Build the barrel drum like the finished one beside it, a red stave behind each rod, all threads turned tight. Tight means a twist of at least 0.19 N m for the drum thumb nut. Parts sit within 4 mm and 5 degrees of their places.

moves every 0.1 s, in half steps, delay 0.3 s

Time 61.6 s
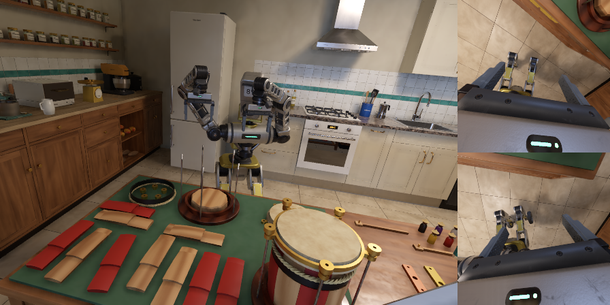C521 R468570538500600500401500484110e444545599 L538577530500600500401500484110e577547586

hold
R500498500 L500498500
R500490500e500490500 L500490500e500490500
R500480500e500478500 L500480500e500478500
R500470500e500468500 L500470500e500466500
R500462500e500462500 L500462500e500462500
R500452500e502458499 L500452500e499460498
R500448500e505456497 L500448500e495462497
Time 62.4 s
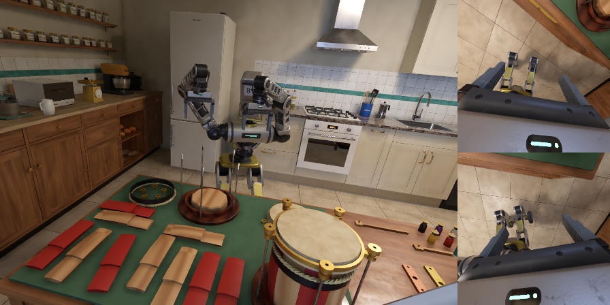C521 R468567538500600500401500484110e444541599 L538574530500600500401500484110e577543586

R500454500e502456499 L500454500e497462497
R500460500e500458500 L500458500e500460500
R500460500e500458500 L500460500e500458500
R500458500e500458500 L500458500e500458500
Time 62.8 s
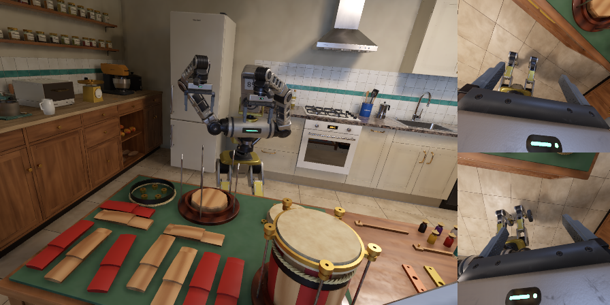C521 R468557538500600500401500484110e444532599 L538563530500600500401500484110e576535585

R500456500e500458500 L500456500e498458499
R500458500e498458499 L500458500e500458500
R500458500e500458500 L500458500e500458500
R500460500e500458500 L500460500e502458501
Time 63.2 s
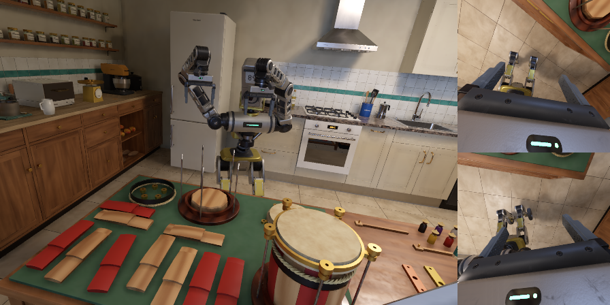C521 R468548538500600500401500484110e444523599 L538554530500600500401500484110e576526585

R500458500e500458500 L500458500e500458500
R500460500e498458499 L500460500e500458500
R500460500e500458500 L500458500e500458500
R500458500e500458500 L500458500e500458500
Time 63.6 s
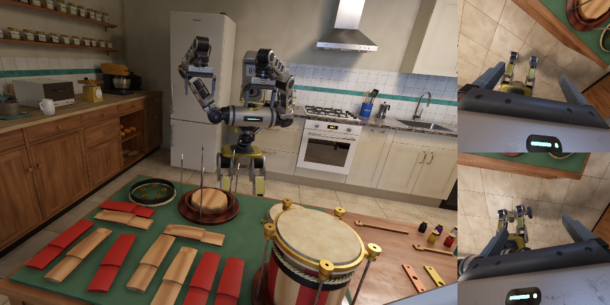C521 R468539538500600500401500484110e444514599 L538545530500600500401500484110e576517585

R500456500e500458500 L500458500e500458500
R500458500e500458500 L500460500e500458500
R500460500e500458500 L498458499e500460500
R500460500e500458500 L500458500e500458500
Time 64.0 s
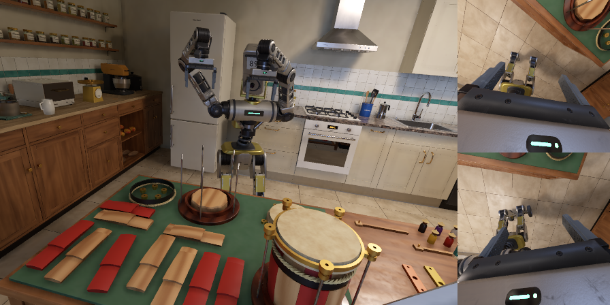C521 R468530538500600500401500484110e444505599 L538536530500600500401500484110e576508585

R500460500e498460499 L500460500e500458500
R500460500e498460499 L500460500e500458500
R500460500e500458500 L500460500e502458501
R500466500e498460501 L500466500e503456503
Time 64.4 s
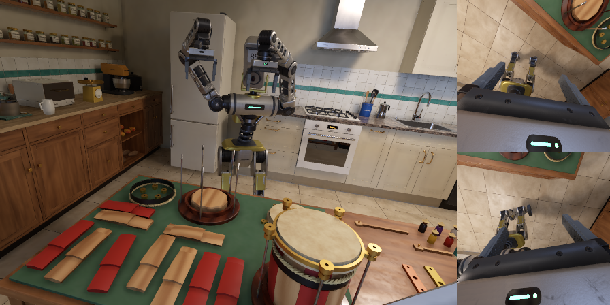C521 R468522538500600500401500484110e444498599 L538529530500600500401500484110e576501585

R500474500e495464503 L500474500e505456503
R500484500e496478501 L500484500e503472503
hold
hold
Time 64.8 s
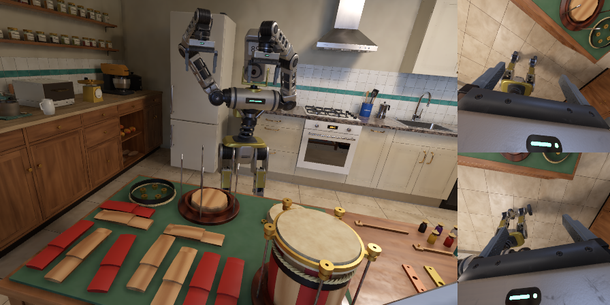C521 R468513538500600500401500484110e444487599 L538520530500600500401500484110e577490586

hold
hold
hold
R500500500501502498500
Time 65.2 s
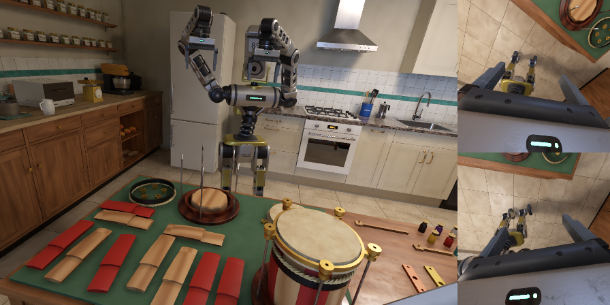C521 R468512538500600500401500484110e444487599 L538519530500600500401500484110e577488586

R501502498499504496500
R501504496496508493500
R503504497495512488500
R505504495494516484500
R508506494493520480500e486508515
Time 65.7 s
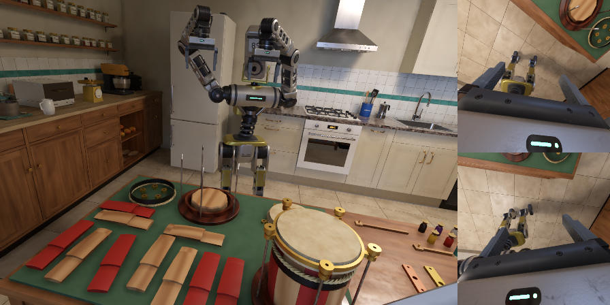C521 R469512538502600499401502486110e443487600 L538518530500600500401500484110e577488586

R509506490494524478500e485510517
R511506489495528472500e481514516
R514504487495532465500
R516502488496536462500
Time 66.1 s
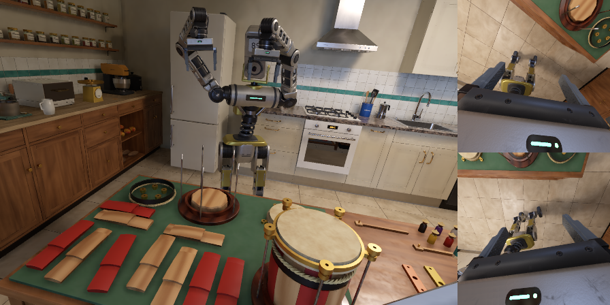C521 R470514537514599494401514499110e439489602 L538518530500600500401500484110e577488586

R518498486497540456500
R521494483501542451500e471528521
R522490481506544446500e471530521
R522484479512546441500e468534518
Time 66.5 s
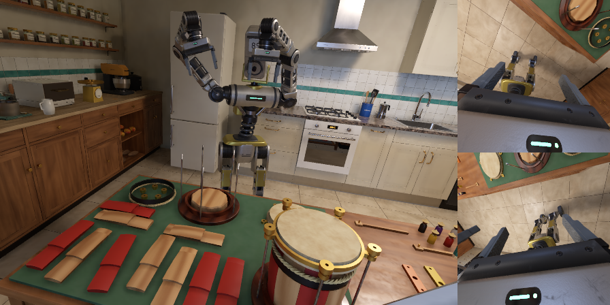C521 R473514534537592485411539522110e433495606 L538518530500600500401500484110e577488586

R522478479516546434500e466542518
R520470479522546427500
R517464476529544423500
R513460475536542419500
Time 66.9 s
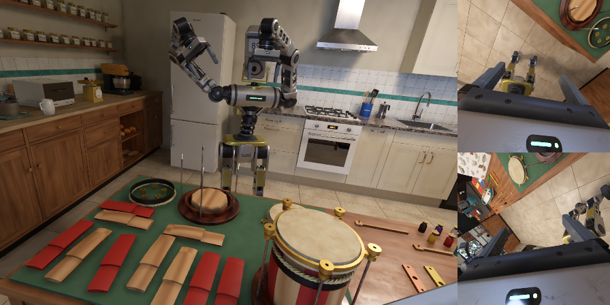C521 R478512530564572474446567551110e426502610 L538518530500600500401500484110e577488586

R509458473542538412500
R501456471550532408500e467562499
R496456468557526403500e471562492
R491460464564520401500e474562489
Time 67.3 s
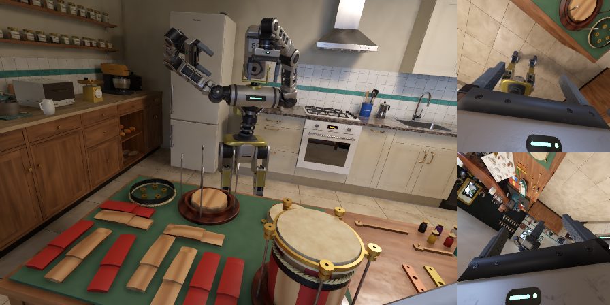C521 R482504525586535462507565576110e420512612 L538518530500600500401500484110e577489586

R488468461571512399500e477564484
R487478457577504399500e481562478
R490492454581498398500e486558475
R496504451586492397500e490556468
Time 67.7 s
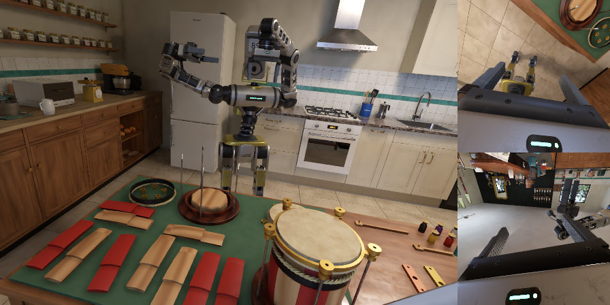C521 R481495518587492452549504587110e414526609 L538518530500600500401500484110e577488586

R505518450587486399500e494554459
R517532451591480402500e495554455
R533550453594476405500
R552562460597474410500
